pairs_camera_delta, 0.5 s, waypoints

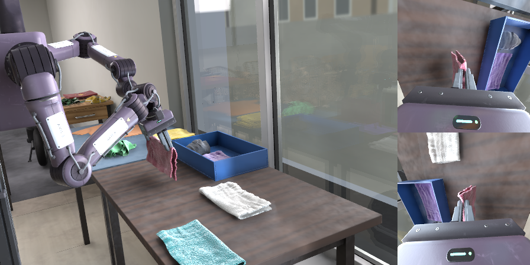R -107 50 1409, 35 86 36, -82 47 -33, 4. L -197 15 1580, 35 86 36, 82 -47 33, 6. Base. Camera 544, -8 -97 -25

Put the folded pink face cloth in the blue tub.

R: position x=+1 y=+1 z=-3 rotation rx=+0.2 ry=+0.0 rz=-0.1 grip=-4 | L: position x=+1 y=+0 z=-3 rotation rx=+0.2 ry=-0.1 rz=+0.0 grip=-2 | base forward=+0 left=-2 turn_left=+0.0
